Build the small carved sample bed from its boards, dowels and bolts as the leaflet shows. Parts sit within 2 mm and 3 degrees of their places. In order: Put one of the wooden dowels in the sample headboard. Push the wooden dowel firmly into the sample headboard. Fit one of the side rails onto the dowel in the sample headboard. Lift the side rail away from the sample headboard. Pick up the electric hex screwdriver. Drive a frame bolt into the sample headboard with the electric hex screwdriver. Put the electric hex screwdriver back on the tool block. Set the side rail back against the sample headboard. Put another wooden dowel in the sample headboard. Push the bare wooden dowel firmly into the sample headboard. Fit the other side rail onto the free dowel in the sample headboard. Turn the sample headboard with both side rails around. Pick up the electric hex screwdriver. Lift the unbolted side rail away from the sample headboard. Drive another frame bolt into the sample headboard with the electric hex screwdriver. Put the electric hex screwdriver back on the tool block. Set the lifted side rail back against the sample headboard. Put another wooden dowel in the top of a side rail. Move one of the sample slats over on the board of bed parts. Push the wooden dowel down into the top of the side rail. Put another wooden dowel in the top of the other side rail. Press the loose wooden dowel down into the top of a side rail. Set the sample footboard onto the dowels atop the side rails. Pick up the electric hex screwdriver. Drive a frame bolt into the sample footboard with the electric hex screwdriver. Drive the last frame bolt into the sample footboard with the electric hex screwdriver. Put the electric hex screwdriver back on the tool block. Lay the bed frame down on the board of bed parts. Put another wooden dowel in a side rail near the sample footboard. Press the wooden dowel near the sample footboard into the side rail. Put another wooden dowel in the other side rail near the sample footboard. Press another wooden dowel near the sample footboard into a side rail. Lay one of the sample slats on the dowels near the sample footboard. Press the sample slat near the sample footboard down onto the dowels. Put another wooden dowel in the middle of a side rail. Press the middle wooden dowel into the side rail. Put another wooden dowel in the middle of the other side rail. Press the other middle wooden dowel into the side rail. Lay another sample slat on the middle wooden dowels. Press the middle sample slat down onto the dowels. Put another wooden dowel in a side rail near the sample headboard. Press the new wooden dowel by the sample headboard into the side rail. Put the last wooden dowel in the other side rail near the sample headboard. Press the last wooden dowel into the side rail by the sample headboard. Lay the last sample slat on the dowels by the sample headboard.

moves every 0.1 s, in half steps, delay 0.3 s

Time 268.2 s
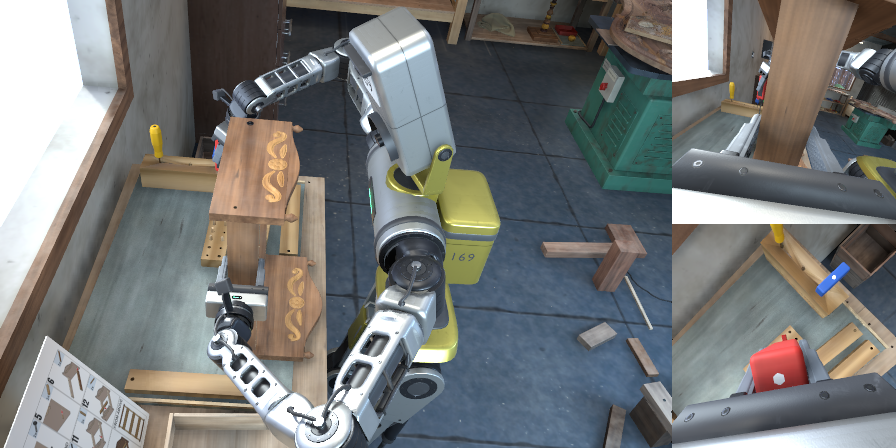C542 R451730561468593518551501586042e526669594 L476713456500501600600500500060e517687348

R502522496
R502514499
R503508500
R500506500
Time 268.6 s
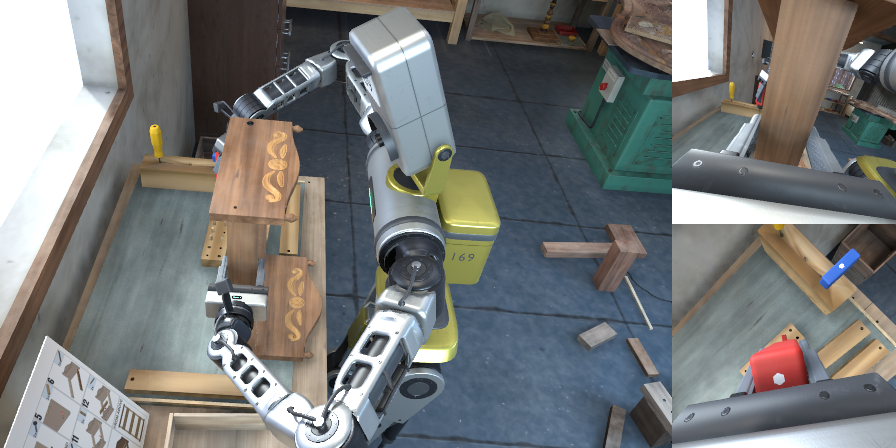C542 R451737560468593518551501586042e524670594 L476713456500500600600500500060e517687348

R500506500
hold
R497506500
R496506498
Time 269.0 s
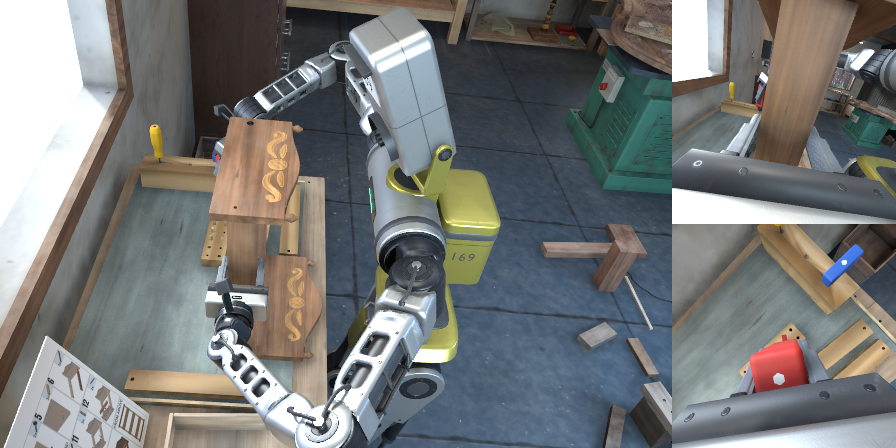C542 R451738559468593518551501586042e524670594 L476713456500500600600500500060e517687348

R499502496
R503502495
R507502499
R507502502
